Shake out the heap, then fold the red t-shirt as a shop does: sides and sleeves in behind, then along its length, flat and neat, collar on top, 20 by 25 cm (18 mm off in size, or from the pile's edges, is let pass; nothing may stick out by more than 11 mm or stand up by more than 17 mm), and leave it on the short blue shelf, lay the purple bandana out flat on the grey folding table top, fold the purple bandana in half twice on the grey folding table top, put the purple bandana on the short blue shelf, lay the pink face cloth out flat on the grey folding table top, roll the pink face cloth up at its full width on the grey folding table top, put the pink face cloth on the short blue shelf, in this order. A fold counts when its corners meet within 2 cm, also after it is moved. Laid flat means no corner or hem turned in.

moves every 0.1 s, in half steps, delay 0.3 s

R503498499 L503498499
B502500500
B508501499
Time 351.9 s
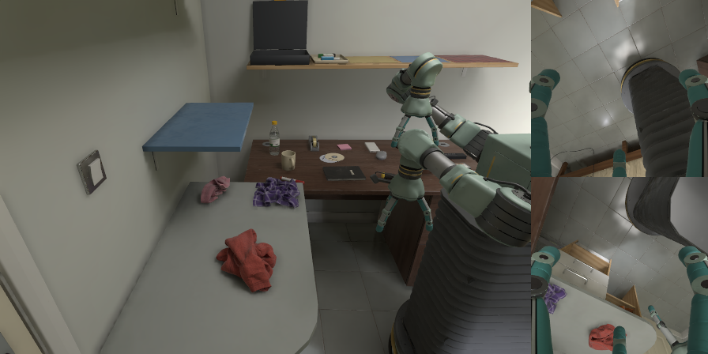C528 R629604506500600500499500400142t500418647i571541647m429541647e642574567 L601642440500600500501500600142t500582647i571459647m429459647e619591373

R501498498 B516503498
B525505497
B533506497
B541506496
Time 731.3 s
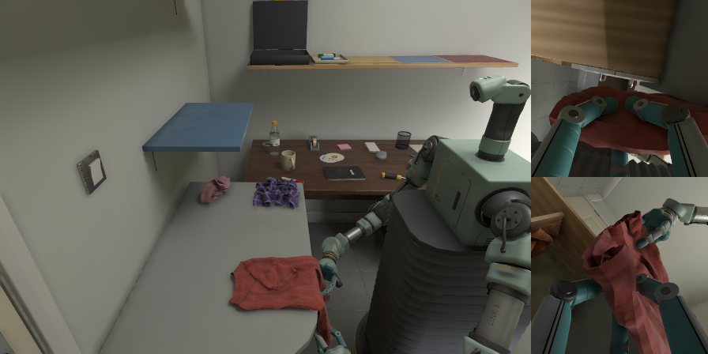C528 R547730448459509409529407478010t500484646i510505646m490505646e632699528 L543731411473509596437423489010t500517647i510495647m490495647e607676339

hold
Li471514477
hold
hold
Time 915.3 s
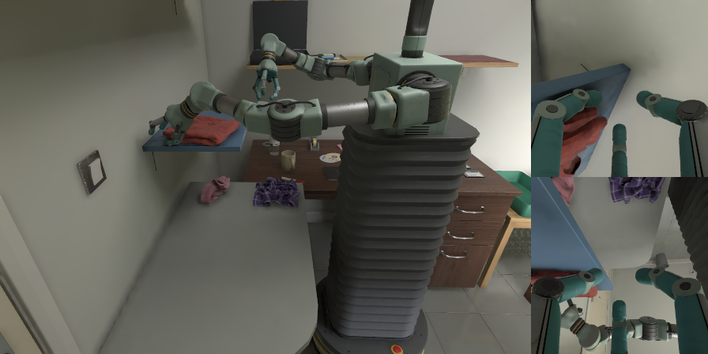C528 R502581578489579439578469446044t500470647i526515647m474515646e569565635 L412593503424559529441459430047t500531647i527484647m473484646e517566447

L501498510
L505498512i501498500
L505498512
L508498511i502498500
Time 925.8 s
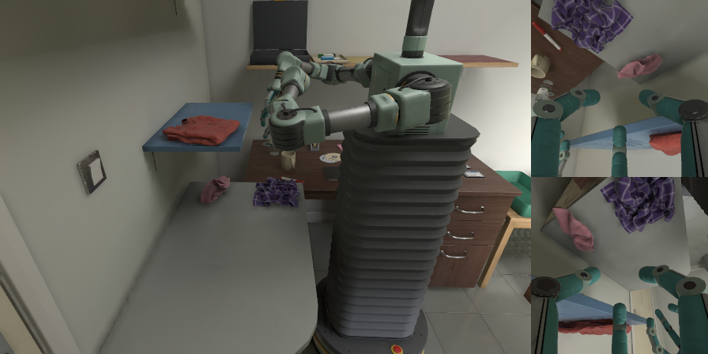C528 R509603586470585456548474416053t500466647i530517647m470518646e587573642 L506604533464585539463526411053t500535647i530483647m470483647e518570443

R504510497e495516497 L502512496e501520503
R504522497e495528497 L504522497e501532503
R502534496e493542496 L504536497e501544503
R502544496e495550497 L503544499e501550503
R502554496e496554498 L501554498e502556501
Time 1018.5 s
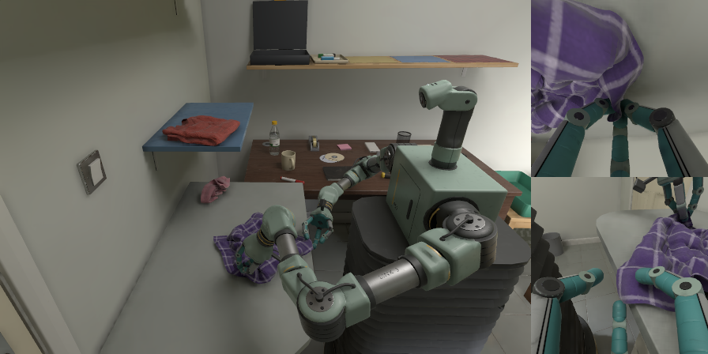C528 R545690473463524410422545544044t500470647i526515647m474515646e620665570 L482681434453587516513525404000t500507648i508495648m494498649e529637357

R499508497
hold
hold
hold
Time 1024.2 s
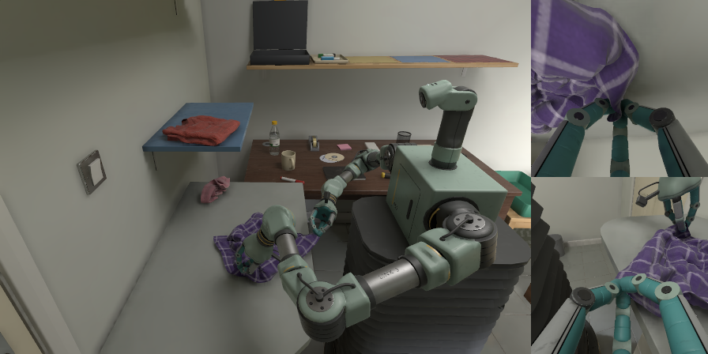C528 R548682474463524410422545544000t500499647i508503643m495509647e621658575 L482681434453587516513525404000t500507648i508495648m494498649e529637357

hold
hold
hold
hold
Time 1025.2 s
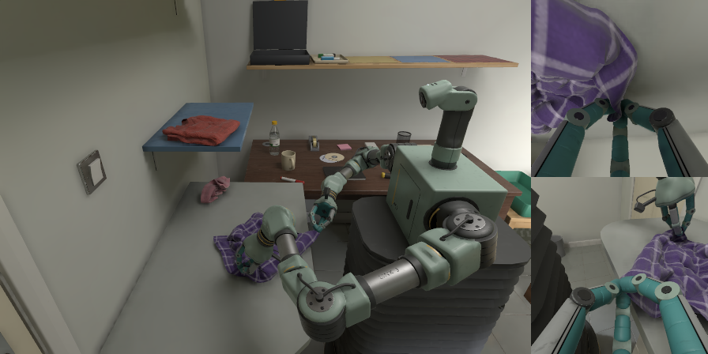C528 R548678475463524410422545544000t500499646i508503643m495509647e621655576 L482682434453587516513525404000t500507648i508495648m494498649e529637357

R475498500 B489500500
R475498500 B488500500
R470496502 B486500500
R466498500 B485500500
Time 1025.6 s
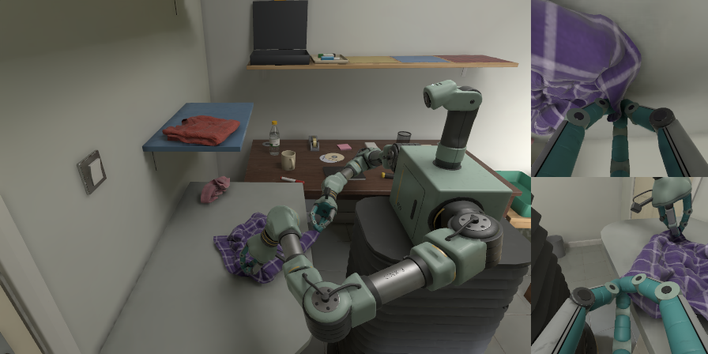C528 R549678475463524410422545544000t500499646i508503643m495509647e622657575 L485681434453587516513525404000t500507648i508495648m494498649e532637357

R466496500 B484500500
R463498500 B484500500
R461498501 B483500500
R461498501 B483500500
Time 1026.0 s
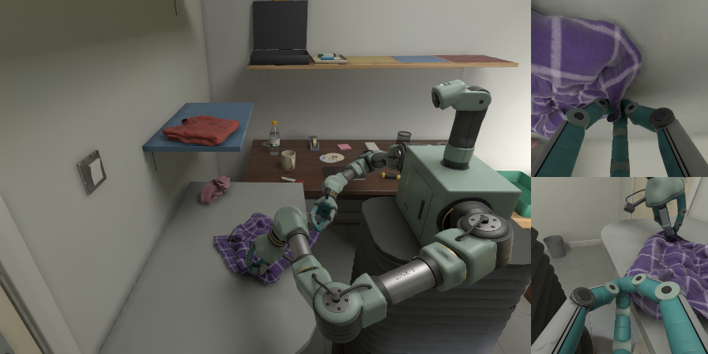C528 R549678475463524410422545544000t500499646i508503643m495509647e625659573 L490682434453587516513525404000t500507648i508495648m494498649e538637357

R459496500 B482500500
R461496501 B482500500
R459498500 B482500500
R461498501 B483500500
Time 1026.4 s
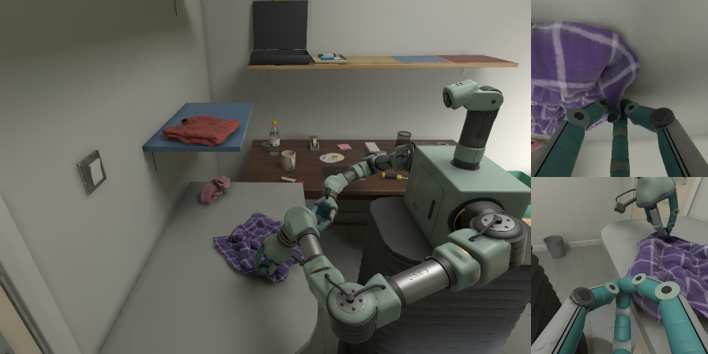C528 R549679475463524410422545544000t500499646i508503643m495509647e627662571 L498681433453587516513525404000t500507648i508495648m494498649e544637356

R461498501 B483500500
R462496502 B484500500
R466496500 B485500500
R469496499 B486500500
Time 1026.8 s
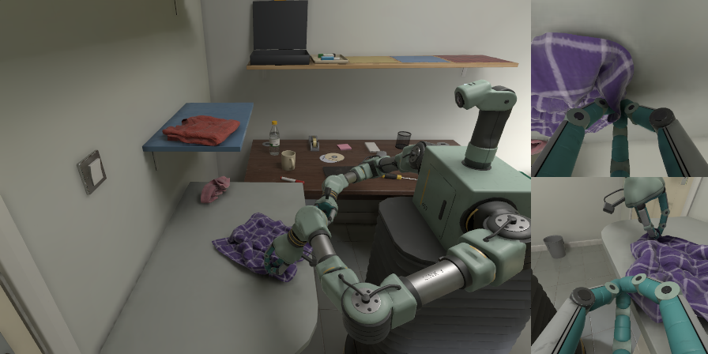C528 R549678475463524410422545544000t500499646i508503643m495509647e629664568 L505681433453587516513525404000t500507648i508495648m494498649e552637356

R470498500 B487500500
R473498499 B488500500
R477498501 B490500500
R479498500 B491500499
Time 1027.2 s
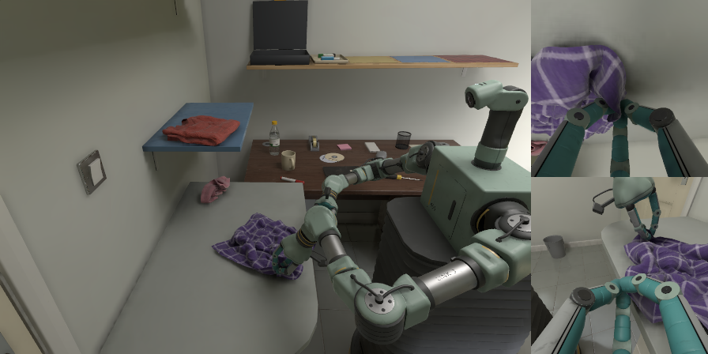C528 R549678475463524410422545544000t500499646i508503643m495509647e630666566 L511681432453587516513525404000t500507648i508495648m494498649e558637355

R484498500 B493500499
R488496498 B495500500
R494496499 B497500501
hold
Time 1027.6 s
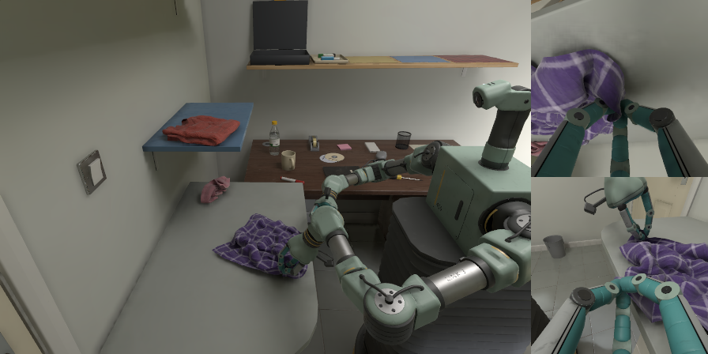C528 R549678475463524410422545544000t500499646i508503643m495509647e631667564 L515681432453587516513525404000t500507648i508495648m494498649e562637355

hold
R501498498
hold
hold
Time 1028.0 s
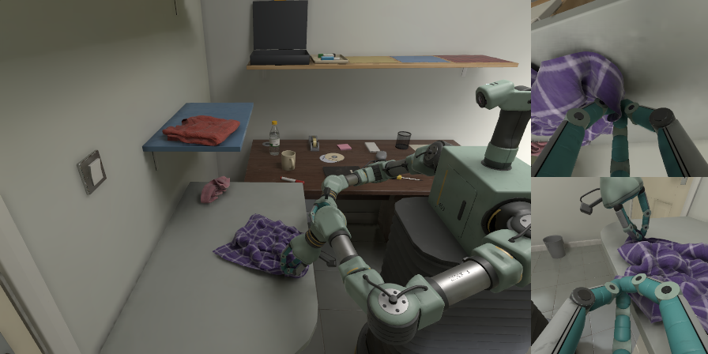C528 R549678475463524410422545544000t500499646i508503643m495509647e631667563 L517681432453587516513525404000t500507648i508495648m494498649e564637355

hold
R503492499 L504492493
R502488501 L506486489500502500500
R503480504 L510476482500504500500
R503476506 L514470478
R503474506 L517468473500504500500
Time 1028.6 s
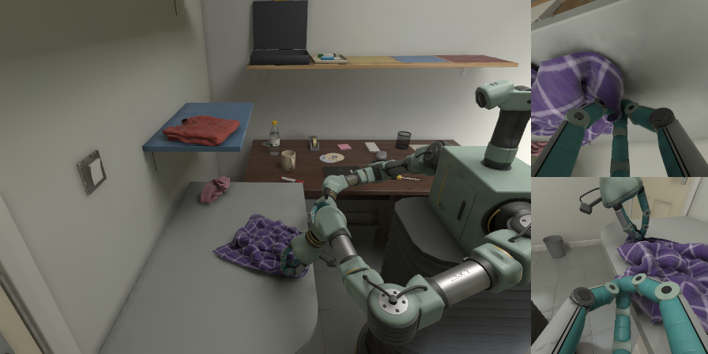C528 R548678475463524410422545544000t500499646i508503643m495509647e631667563 L517681432453587516513525404000t500507648i508495648m494498649e564636355

R504474509 L520468472500506500500
R504476509 L521468470500506500500
R503478511 L523470471500506500500
R503482511 L525474470500506500500
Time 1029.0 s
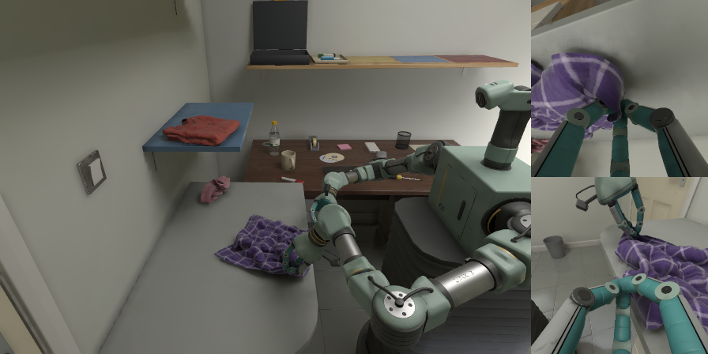C528 R549675476463524410422545544000t500499646i508503643m495509647e631666564 L519677429453587517511525404000t500507648i508495648m494498649e564634351

R503484511 L526478469500506500500
R504488514 L529484468500508500500
R506492515 L532490467500508500500
R506498515 L533496468500508500500
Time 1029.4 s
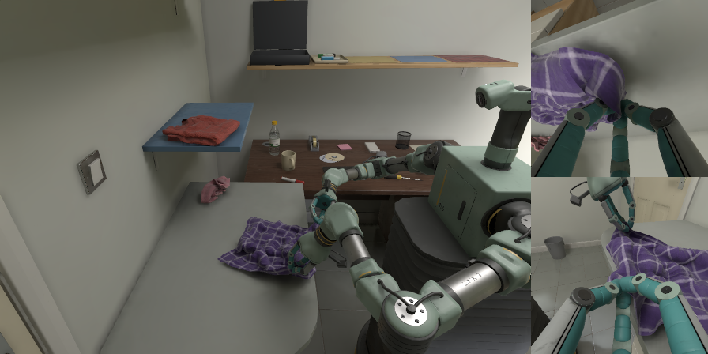C528 R549672479463524410422545544000t500499646i508503643m495509647e632663566 L522672424454587519508525403000t500507648i508495648m494498649e566631346

R506502515 L535500469500506500500
R504504514 L536504472500506500500
R504506514 L537506474500506500500
R504508514 L536508476502506501500
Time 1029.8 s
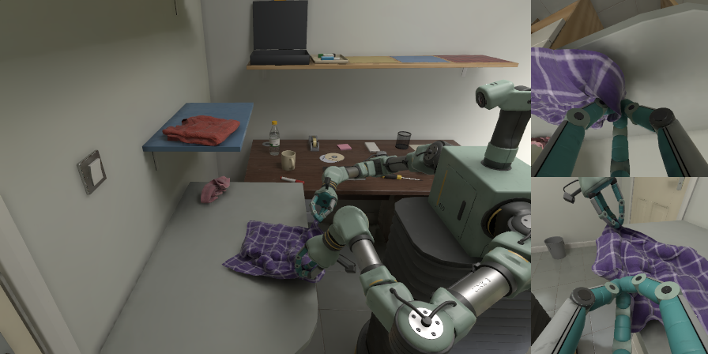C528 R549671481463524410422545544000t500499646i508503643m495509647e633662567 L527671419455587520504525403000t500507648i508495648m494498649e569631339

R506512515 L536510476502506501500
R506514515 L536514476500506500500
R505516512 L536516476501506498500
R503520511 L532520479500506500500
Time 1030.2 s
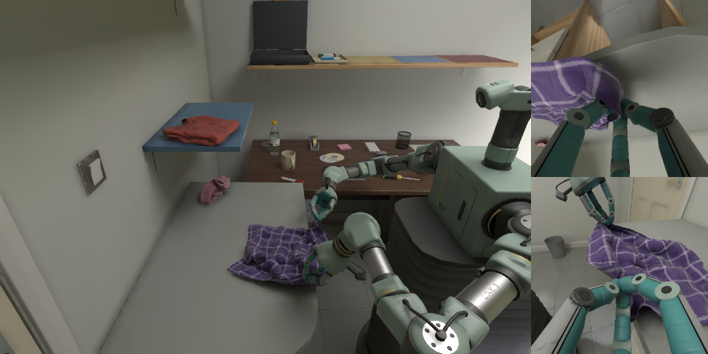C528 R550672484463524410422545544000t500499646i508503643m495509647e635662567 L533672414455586522500525403000t500507648i508495648m494498649e573632334

R502526508 L526524482
R503534506 L521532486500504500500
R503538506 L517536489
R503540504 L514540492e514520492
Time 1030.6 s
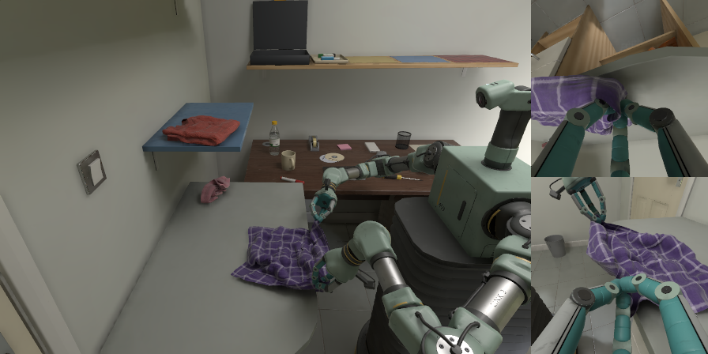C528 R550676486463524410422545544000t500499646i508503643m495509647e637663567 L539675411456586524497525403000t500507648i508495649m494498649e577634328

R503538504 L509538491
R502532501 L506532494
R502524501 L505526496
R503514499
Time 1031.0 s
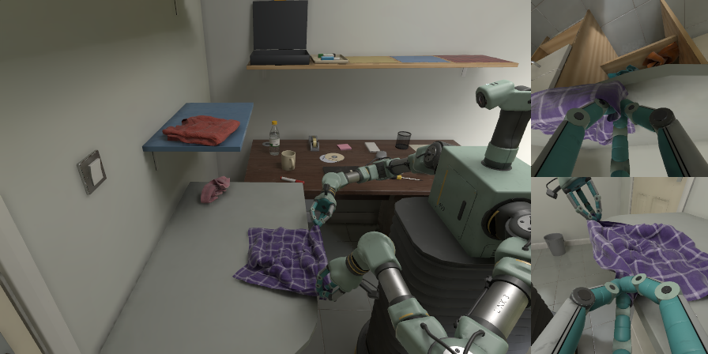C528 R551683487463524410422545544000t500499646i508503643m495509647e638666566 L541682409456587525495525403000t500507648i508495649m494498649e580638326

R503506499 L503506499
hold
hold
hold
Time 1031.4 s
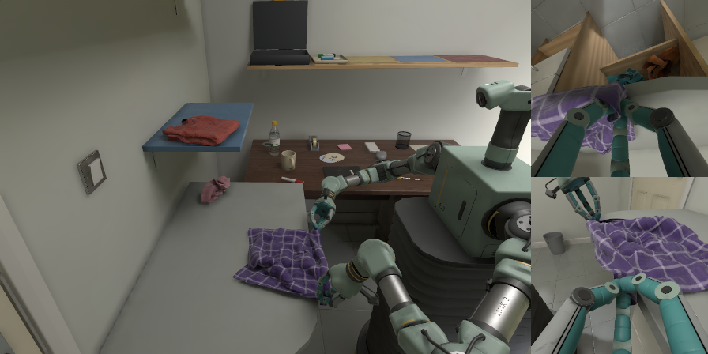C528 R551687487463524410422545544000t500499646i508503643m495509647e638668564 L542686408457587525495525403000t500507648i508495649m494498649e581640325

L498498499
L495498497
L490496497
L488496498
L484496496
L484498496
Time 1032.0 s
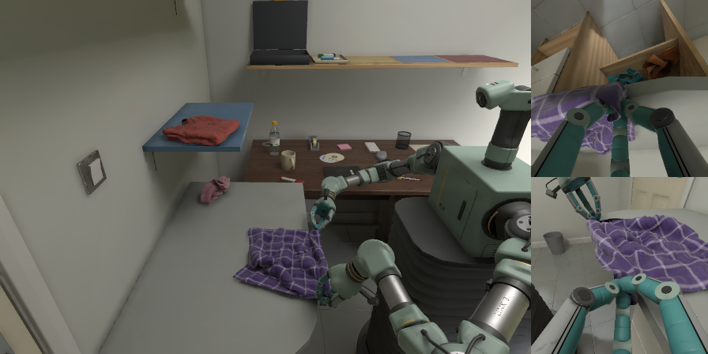C528 R551687487463524410422545544000t500499646i508503643m495509647e639668564 L541687408456587525495525403000t500507648i508495649m494498649e581640325

L482498495
L484498496
L486496497
L490496497
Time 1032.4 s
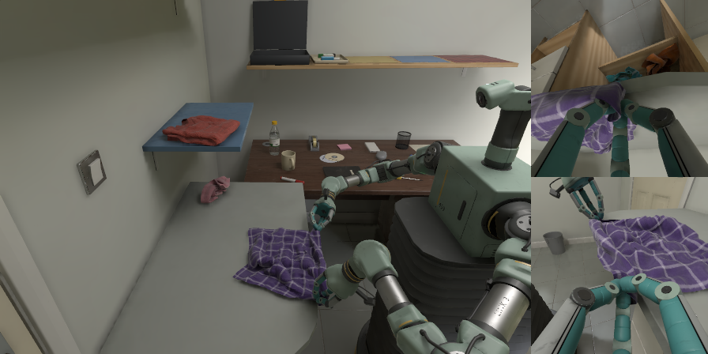C528 R551687487463524410422545544000t500499646i508503643m495509647e639668564 L538686408456587525495525403000t500507648i508495649m494498649e581640325

hold
hold
hold
Li481511488
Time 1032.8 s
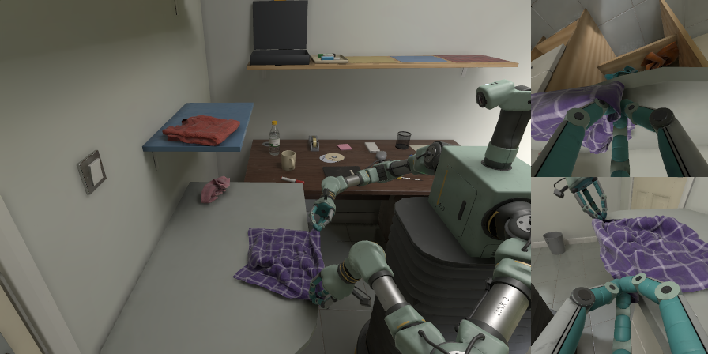C528 R551687487463524410422545544000t500499646i508503643m495509647e639668564 L536686407457587525495525403000t500507648i508495649m494498649e581640326

Lt500496496i491506493m508504493
Lt500516499i510495498m489492498
Lt500528499i523487498m475484498
Lt500525500i525485499m474483499
Lt500516500i518489500m481489500
Li508495500
